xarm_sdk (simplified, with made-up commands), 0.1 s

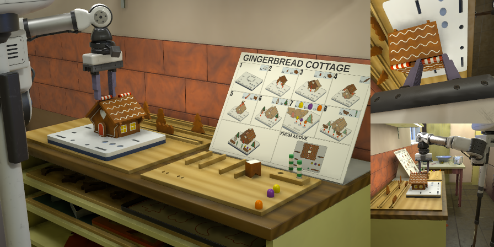R 665 76 1007, 0 0 -100, -98 17 0, 42. Base. Camera -602 -1051 1360, 80 54 -26, 55 -83 -2
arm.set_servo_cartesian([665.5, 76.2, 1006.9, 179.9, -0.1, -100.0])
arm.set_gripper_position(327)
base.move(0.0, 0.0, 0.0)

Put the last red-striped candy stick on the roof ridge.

arm.set_servo_cartesian([664.5, 76.0, 1001.9, 179.9, -0.1, -100.0])
arm.set_gripper_position(257)
